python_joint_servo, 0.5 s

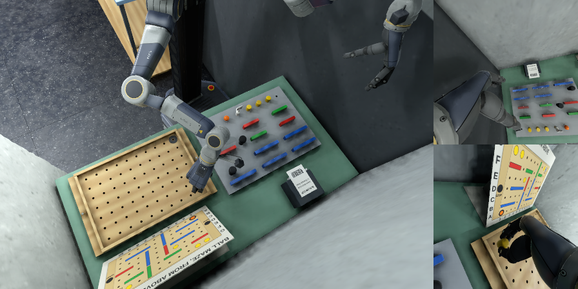R joints 50 65 -85 69 28 -85 89, 576 -418 90, -1 1 -100, 38 -92 -1, 16, tips 15 30 124, 24 61 125, 6 61 125, -10 42 56, -22 42 51. L joints -16 107 45 27 -44 -105 13, 648 95 464, -30 -29 -91, -93 -13 34, 96, tips 15 12 123, 21 -106 124, 4 -106 125, -13 -107 122, -28 -104 102. Torso joints 621. Base. Camera 736 -574 1035, -25 29 -92, 62 78 8
right.servo_j([0.877, 1.136, -1.476, 1.206, 0.492, -1.477, 1.557])
right.gripper.move(0.016)
right.move_thumb(0.015, 0.030, 0.124)
right.move_index(0.024, 0.061, 0.125)
right.move_middle(0.006, 0.061, 0.125)
right.move_ring(-0.010, 0.042, 0.056)
right.move_little(-0.022, 0.042, 0.051)
left.servo_j([-0.283, 1.860, 0.792, 0.463, -0.761, -1.837, 0.234])
left.gripper.move(0.096)
left.move_thumb(0.015, 0.012, 0.123)
left.move_index(0.021, -0.106, 0.124)
left.move_middle(0.004, -0.106, 0.125)
left.move_ring(-0.013, -0.107, 0.122)
left.move_little(-0.028, -0.104, 0.102)
torso.move(0.621)
base.move(0.000, 0.000, 0.000)

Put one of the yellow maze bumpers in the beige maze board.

right.servo_j([0.863, 1.105, -1.481, 1.128, 0.458, -1.418, 1.570])
right.gripper.move(0.001)
right.move_thumb(0.015, 0.042, 0.121)
right.move_index(0.023, 0.055, 0.124)
right.move_middle(0.006, 0.055, 0.123)
right.move_ring(-0.010, 0.043, 0.056)
